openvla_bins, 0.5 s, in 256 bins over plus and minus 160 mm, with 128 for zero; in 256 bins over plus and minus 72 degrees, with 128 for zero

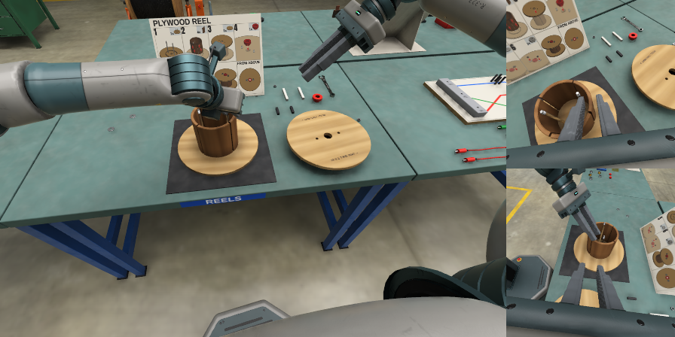R 135 -244 572, -69 51 51, -11 -78 62, 24. L -63 -164 650, 18 -4 98, 96 20 -17, 24. Base. Camera 1450, 0 -61 -79

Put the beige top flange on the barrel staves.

128 128 128 128 128 128 47 127 126 118 128 128 128 48 128 128 128
